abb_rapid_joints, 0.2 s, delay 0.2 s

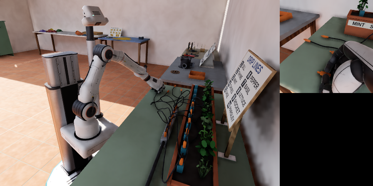R joints -93 22 102 -69 32 119, 86 722 798, -22 46 -86, 91 42 0, 0, tips 25 52 153, 27 79 155, 9 62 101, -14 57 90, -30 56 81. Torso joints 306. Base. Camera 882 -432 1420, -60 68 -43, 74 67 3
MoveAbsJ [-93.3,21.7,102.4,-68.9,32.3,118.8], vmax, fine, tool0;
g_MoveTo 0.0;
Set_thumb [25.0,52.2,153.4];
Set_index [26.9,78.7,155.2];
Set_middle [9.3,61.5,101.0];
Set_ring [-14.1,57.1,90.4];
Set_little [-30.0,56.0,81.3];
Set_torso [306.0];
Set_base [0.0,0.0,0.0];

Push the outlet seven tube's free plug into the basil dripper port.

MoveAbsJ [-93.3,20.4,101.3,-65.6,33.7,114.2], vmax, fine, tool0;
g_MoveTo 0.4;
Set_thumb [25.0,56.2,152.4];
Set_index [26.9,75.8,154.4];
Set_middle [9.3,61.6,94.2];
Set_ring [-14.0,58.1,84.1];
Set_little [-29.7,57.7,76.0];
Set_base [-0.2,0.1,0.0];
